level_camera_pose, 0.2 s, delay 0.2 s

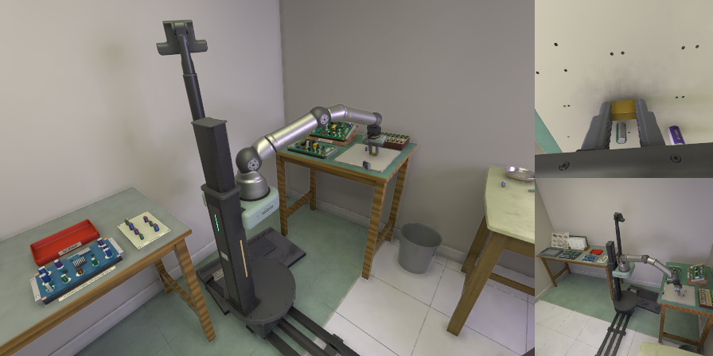R 579 585 1306, 19 96 22, -75 0 66, 25. Base. Camera 607, -4 47 88, 100 8 0
R645646577519596522425500566025 B500500500

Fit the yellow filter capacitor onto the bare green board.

R637634583516595525417500556000
